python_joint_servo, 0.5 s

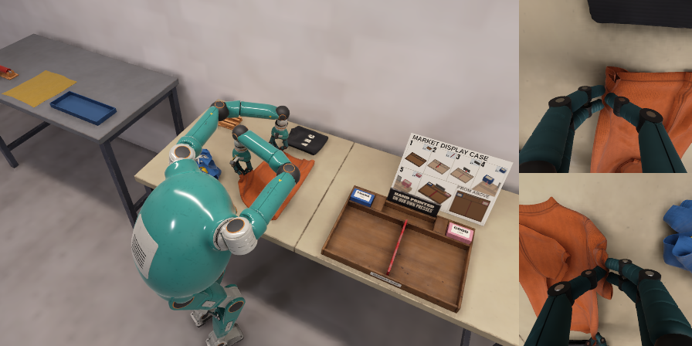R joints 123 9 -69 85 93 -94 -15, 345 189 909, 0 1 -100, -47 88 1, 0, tips 0 -8 144, 12 7 146, -12 7 146. L joints 111 62 -86 72 -82 85 -29, 614 280 853, -3 5 -100, 46 -89 -6, 0, tips 0 7 144, 12 -9 146, -12 -8 146. Torso joints 388. Base. Camera -271 -926 2176, 38 60 -71, 84 -55 -1
right.servo_j([2.151, 0.148, -1.211, 1.481, 1.627, -1.647, -0.264])
right.gripper.move(0.000)
right.move_thumb(0.000, -0.008, 0.144)
right.move_index(0.012, 0.007, 0.146)
right.move_middle(-0.012, 0.007, 0.146)
left.servo_j([1.937, 1.084, -1.493, 1.250, -1.425, 1.490, -0.508])
left.gripper.move(0.000)
left.move_thumb(0.000, 0.007, 0.144)
left.move_index(0.012, -0.009, 0.146)
left.move_middle(-0.012, -0.008, 0.146)
torso.move(0.388)
base.move(0.000, 0.000, 0.000)

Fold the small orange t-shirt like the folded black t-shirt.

right.servo_j([2.096, 0.307, -1.173, 1.608, 1.656, -1.622, -0.299])
right.move_thumb(0.000, -0.003, 0.142)
right.move_index(0.012, 0.003, 0.144)
right.move_middle(-0.012, 0.004, 0.144)
left.servo_j([1.982, 0.994, -1.525, 1.189, -1.467, 1.552, -0.470])
left.move_thumb(0.000, 0.003, 0.142)
left.move_index(0.012, -0.004, 0.144)
left.move_middle(-0.012, -0.003, 0.144)
